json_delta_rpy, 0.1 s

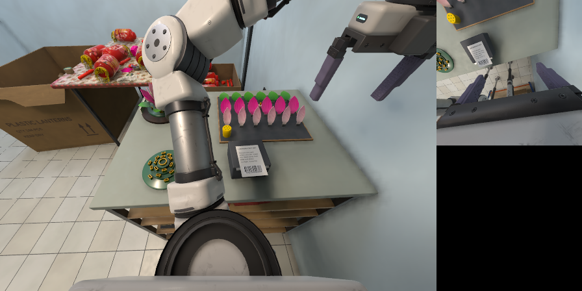R 498 -245 308, 0 0 -100, 0 -100 0, 110. Base. Head 0 50. Camera 247 0 453, 64 0 -77, 0 -100 0

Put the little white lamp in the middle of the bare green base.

{"base": {"forward": 3.7, "left": -14.3, "turn_left": 0.8}}
